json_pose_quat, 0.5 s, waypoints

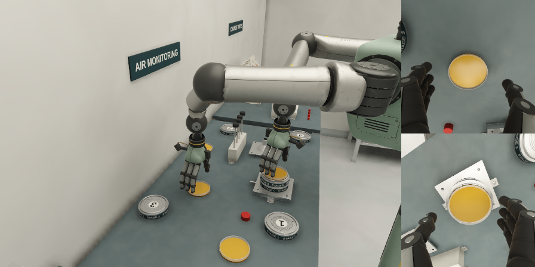R 341 95 112, 0 1 -100, 0 100 1, 112, tips 0 -66 145, 23 62 147, 0 64 147, -23 62 147. L 552 310 58, 0 0 -100, 22 -98 0, 124, tips 0 72 144, 23 -70 147, 0 -70 146, -23 -70 147. Base. Camera -90 949 681, 63 -65 -43, -72 -70 -1
{"right": {"position": [0.341, 0.095, 0.112], "rotation": [0.002, 0.001, 1.000, 0.005], "gripper": 0.112, "thumb": [0.000, -0.066, 0.145], "index": [0.023, 0.062, 0.147], "middle": [0.000, 0.064, 0.147], "ring": [-0.023, 0.062, 0.147]}, "left": {"position": [0.552, 0.310, 0.058], "rotation": [0.002, 0.994, 0.108, -0.001], "gripper": 0.124, "thumb": [0.000, 0.072, 0.144], "index": [0.023, -0.070, 0.147], "middle": [0.000, -0.070, 0.146], "ring": [-0.023, -0.070, 0.147]}, "base": [0.000, 0.000, 0.000]}

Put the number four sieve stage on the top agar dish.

{"right": {"position": [0.387, -0.081, 0.131], "rotation": [0.001, 0.001, 1.000, 0.005], "gripper": 0.126, "thumb": [0.000, -0.075, 0.145], "index": [0.023, 0.074, 0.147], "middle": [0.000, 0.074, 0.147], "ring": [-0.023, 0.074, 0.147]}, "left": {"position": [0.552, 0.309, 0.058], "thumb": [0.000, 0.072, 0.145], "middle": [0.000, -0.071, 0.146]}}
